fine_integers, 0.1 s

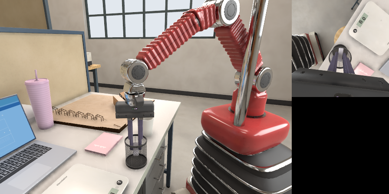R -19 644 834, -5 2 -100, 35 94 0, 19. Camera -536 839 1207, 86 -39 -32, -42 -91 -1
-1862,64445,83400,-5478,-30435,-202,1873

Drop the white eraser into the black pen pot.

-1862,64433,83281,-5483,-30430,-226,2873
